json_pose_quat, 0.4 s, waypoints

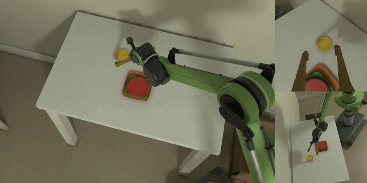R 963 88 71, 54 4 -84, 22 -97 10, 96. Camera 281 476 1338, 35 -25 -90, -50 -86 4
{"arm": {"position": [0.963, 0.088, 0.071], "rotation": [0.014, 0.952, 0.121, 0.282], "gripper": 0.096}}

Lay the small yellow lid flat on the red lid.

{"arm": {"position": [1.012, 0.073, 0.048], "rotation": [-0.027, 0.946, 0.076, 0.314]}}
